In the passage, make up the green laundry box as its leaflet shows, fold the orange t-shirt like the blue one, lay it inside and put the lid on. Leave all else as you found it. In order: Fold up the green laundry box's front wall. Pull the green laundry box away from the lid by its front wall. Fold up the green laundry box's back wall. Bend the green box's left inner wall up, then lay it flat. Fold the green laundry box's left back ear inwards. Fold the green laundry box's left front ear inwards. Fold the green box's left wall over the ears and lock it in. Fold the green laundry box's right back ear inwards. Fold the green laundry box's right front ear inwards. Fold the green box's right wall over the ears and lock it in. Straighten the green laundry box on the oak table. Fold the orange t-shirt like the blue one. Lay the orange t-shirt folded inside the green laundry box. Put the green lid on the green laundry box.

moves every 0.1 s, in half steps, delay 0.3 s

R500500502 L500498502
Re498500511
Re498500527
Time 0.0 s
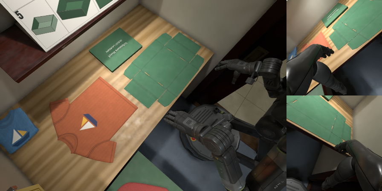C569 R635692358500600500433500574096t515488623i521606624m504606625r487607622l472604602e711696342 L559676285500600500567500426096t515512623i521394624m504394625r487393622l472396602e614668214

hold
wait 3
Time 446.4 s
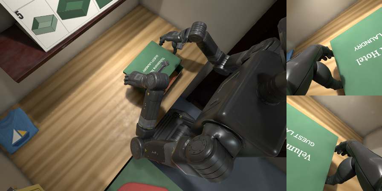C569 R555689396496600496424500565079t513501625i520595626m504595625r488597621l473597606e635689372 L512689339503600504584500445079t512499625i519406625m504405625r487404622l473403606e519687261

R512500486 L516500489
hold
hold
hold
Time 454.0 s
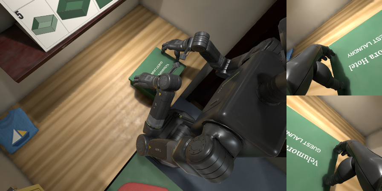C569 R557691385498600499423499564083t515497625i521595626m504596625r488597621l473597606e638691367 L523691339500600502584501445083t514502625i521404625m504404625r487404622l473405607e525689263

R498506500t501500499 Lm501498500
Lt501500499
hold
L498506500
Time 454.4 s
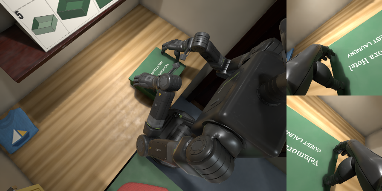C569 R557691385498600499423499564083t515498625i521595626m504596625r488597621l473597606e638691367 L523691339500600503584501445083t514503625i521404625m504405625r487404622l473405607e525689263

Lt501499500m500498501
R498508500 L498506500
hold
R498506500t500501501 L498508500
Rm500500501 Lt501499501
Lm501498502
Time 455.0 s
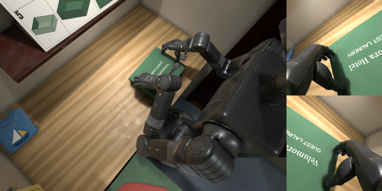C569 R557691385497600499423498564083t515497624i521595626m504596625r488597621l473597606e639691367 L523691339500600503584502445084t515503624i521404625m504404625r487404622l473405607e525689263

hold
hold
L498508500t501499500m500497501
L498506500
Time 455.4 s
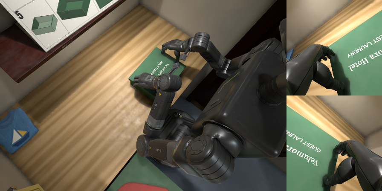C569 R557691385497600499423498564083t515498625i521595626m504596625r488597621l473597606e639691367 L523691339500600503584502445083t515503624i521404625m504405625r487404622l473405607e525689263

Lm500497500
L498508500
Lt499500500
R498506500
L498506500
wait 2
R498508500t500500499 L498508500t500501500
R498510500 L498510500
R498512500m501501501 L498512500m500497500
L498514500
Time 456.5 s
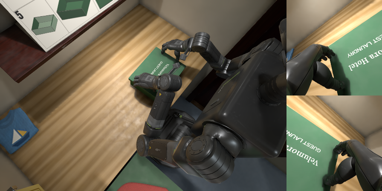C569 R557691385497600499423498564083t515498625i521595626m504596625r488597621l473597606e639691367 L523691339500600503584502445083t515502625i521404625m504404625r487404622l473405607e525689263

R498512500
R498514500t500501501 L498514500
hold
hold
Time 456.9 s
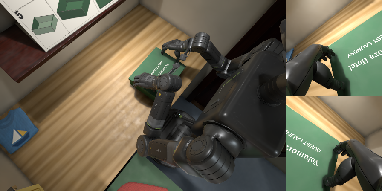C569 R557691385497600500423498564083t515497624i521595626m504596625r488597621l473597606e639691367 L523691339500600503584502445083t515502625i521404625m504404625r487404622l473405607e525689263

hold
Rm500501501 Lt499501500
R498512498 L498514500
hold
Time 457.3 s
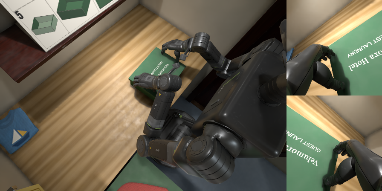C569 R557691385497600499423498564083t515498624i521595626m504596625r488597621l473597606e639691367 L523691339500600503584502445083t515502625i521404625m504404625r487404622l473405607e525689263

hold
Lt500500499
R498514500 Lm501496501
hold
Lm501496501
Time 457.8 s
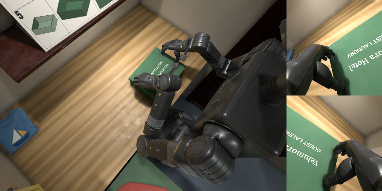C569 R557691385497600500423498564083t515498624i521595626m504596625r488597621l473597606e639691367 L523692339500600503584501446083t515503625i521404625m504405625r487404622l473405607e525689263

hold
Lm500495501
R498510500m501502501 L498510500t500500501
R496500501502500498500 L496500501499502504500
R495488505506498499500t500498500i500504500m501505500r500503500l500502499 L490486500500502510500t500501501i500499500m500494501r500498500l500499500
R492478512507498503500t500494500i500506500m500508500r500505500l500504498 L479476493504502513500t499505500i500495500m500494500r500494500l500496499
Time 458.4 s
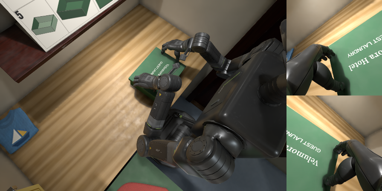C569 R557691385497600500423498564083t515498624i521595626m504596625r488597621l473597606e639691367 L523692339500600503584502446084t515503624i521404625m504404625r487404622l473405607e525689263

R493472517507500505500t500495500m499505499 L468468489508504513500m500498500l500496498
R492472522505500507500m499501500 L463470486508504511500i500497500m500501499l500496498
R492472524505500507500 L461470488508504511500t501500500
R492474526505500507500m500499500 L461472488508504511500
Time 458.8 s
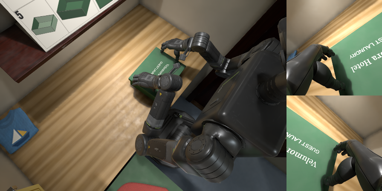C569 R556690386497600503423496563090t515495625i521600626m505601626r488599621l473599605e638691368 L521689339494600503583507445090t515505625i521402625m504398626r487401622l473403606e523689263

R490476526507500507500 L461474488508504511500l499498499
R490476526507500507500 L461472488508504511500
R492476526505500507500t500497499i500503499m500503500r500504500l499502499 L461474488508504511500t500503499i500497499m500497500r500498500l499497498
R492476526505500507500t500495499i500504499m500505500r500505500l499503498 L459474487508504509500t500505499i500495499m500495501r500495500l499495497
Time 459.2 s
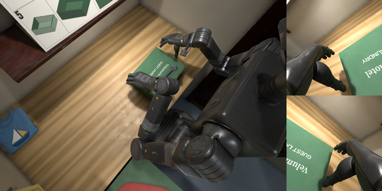C569 R555684391492600506423490563094t515492624i521601625m504602626r488601621l473601604e636690371 L513684337487599509581516443093t515507624i521399625m504399625r487398622l473401605e518686258

R493476528505502507500i500504499 L459478483505502507500m500495500e474484464
R493476532505504507500r500502500l500502499 L458480481505502507500
R495476531505506505500 L460480480505502505500
R495476533507506505500 L460480480505504505500
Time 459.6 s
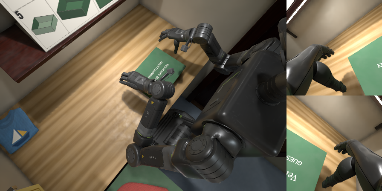C569 R553680396487599510424484562096t515490624i521604625m504604626r488605621l472603603e635689374 L506678335480597515577525442096t515510624i521396625m504396625r487396622l472400605e514684253

R495476533507506505500 L458480481505504505500
R495478533505506507500 L458480481505502505500
R495478533505506507500 L460480480505502505500
R495478533505506507500 L460480480503502506500
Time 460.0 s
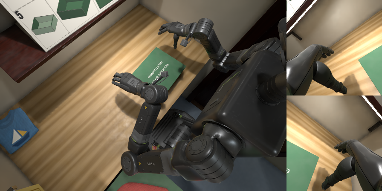C569 R551675403484598515426478564096t515488623i521606624m504606626r488607621l472604602e634687377 L497674331477595518575530441096t515512623i521394624m504394625r487393622l472399604e509681245

R495478531505504505500 L462482482503504506500
R497486521 L476488488503502504500
R499492508502502502500
hold
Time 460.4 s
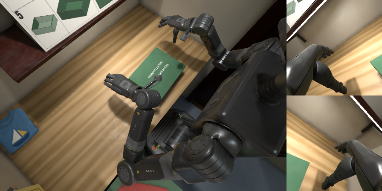C569 R550671410480596519430472566096t515488623i521606624m504606626r488607621l472604602e633686379 L489670327473594522573534441096t515512623i521394624m504394625r487393622l472399604e506677238

L500498500
hold
R500500500
hold
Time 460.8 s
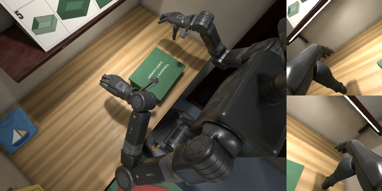C569 R550669412479596521432470567096t515488623i521606624m504606626r488607621l472604602e632685380 L486669326472593523572536441096t515512623i521394624m504393625r487393622l472399604e505676235

hold
hold
hold
hold
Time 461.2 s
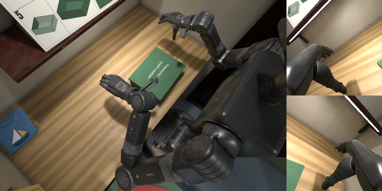C569 R550669412479596521432470567096t515488623i521606624m504606626r488607621l472604602e632685380 L486669326472593523572536441096t515512623i521394624m504393625r487393622l472399604e505676235

hold
hold
hold
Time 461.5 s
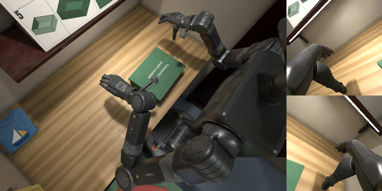C569 R550669412479596521432470567096t515488623i521606624m504606626r488607621l472604602e632685380 L486669326472593523572536441096t515512623i521394624m504393625r487393622l472399604e505676235

hold
hold
hold
hold
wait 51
done
